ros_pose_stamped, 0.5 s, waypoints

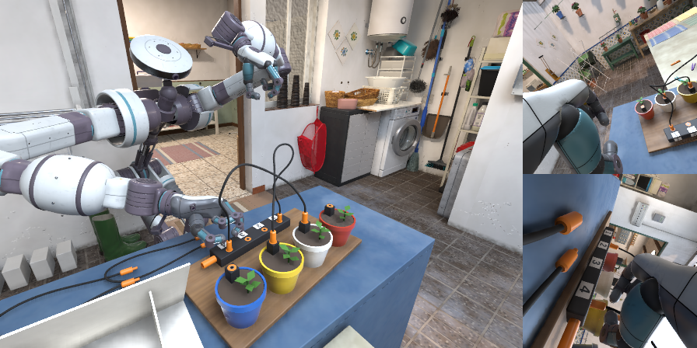R 831 -372 80, 93 -24 -26, 28 95 11, 6, tips 24 39 133, 26 77 135, 9 54 88. L 717 -58 360, 18 0 -98, -98 0 -18, 16, tips 24 -32 133, 26 -84 136, 9 -54 93. Base. Camera 1166 -744 455, -51 76 -39, 83 56 0
right_pose: {position: {x: 0.8305, y: -0.3720, z: 0.0804}, orientation: {x: 0.144, y: 0.780, z: -0.045, w: 0.608}}
right_gripper: {position: 0.0061}
right_thumb: {thumb_x: 0.0239, thumb_y: 0.0391, thumb_z: 0.1329}
right_index: {index_x: 0.0263, index_y: 0.0774, index_z: 0.1349}
right_middle: {middle_x: 0.0087, middle_y: 0.0539, middle_z: 0.0877}
left_pose: {position: {x: 0.7175, y: -0.0580, z: 0.3596}, orientation: {x: -0.704, y: 0.705, z: -0.064, w: 0.065}}
left_gripper: {position: 0.0163}
left_thumb: {thumb_x: 0.0244, thumb_y: -0.0325, thumb_z: 0.1334}
left_index: {index_x: 0.0258, index_y: -0.0841, index_z: 0.1356}
left_middle: {middle_x: 0.0087, middle_y: -0.0543, middle_z: 0.0926}
base: {forward: 0.0000, left: 0.0000, turn_left: 0.000}

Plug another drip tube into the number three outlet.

right_pose: {position: {x: 0.8186, y: -0.3704, z: 0.0836}, orientation: {x: 0.144, y: 0.780, z: -0.045, w: 0.608}}
right_gripper: {position: 0.0095}
right_thumb: {thumb_x: 0.0239, thumb_y: 0.0371, thumb_z: 0.1329}
right_index: {index_x: 0.0258, index_y: 0.0810, index_z: 0.1351}
right_middle: {middle_x: 0.0087, middle_y: 0.0539, middle_z: 0.0927}
left_pose: {position: {x: 0.7177, y: -0.0576, z: 0.3597}, orientation: {x: -0.703, y: 0.705, z: -0.065, w: 0.065}}
left_gripper: {position: 0.0164}
left_thumb: {thumb_x: 0.0245, thumb_y: -0.0322, thumb_z: 0.1336}
left_index: {index_x: 0.0253, index_y: -0.0845, index_z: 0.1348}
left_middle: {middle_x: 0.0087, middle_y: -0.0543, middle_z: 0.0927}
base: {forward: -0.0003, left: -0.0002, turn_left: -0.001}
